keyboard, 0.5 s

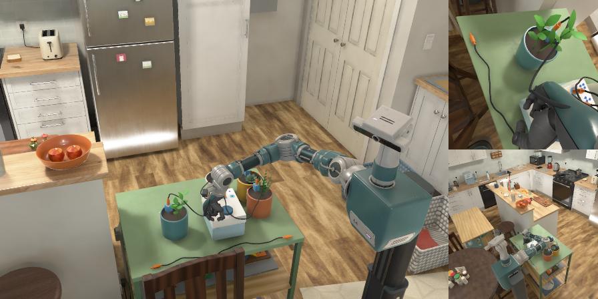R -7 1226 1365, 34 88 -33, -72 47 52, 11, tips 18 28 106, 17 66 108, 6 43 75, -10 40 66, -21 39 59. Base. Camera 1374, 1 54 84, 100 -2 0

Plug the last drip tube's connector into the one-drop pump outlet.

> d32 r9 s47 k4 l2
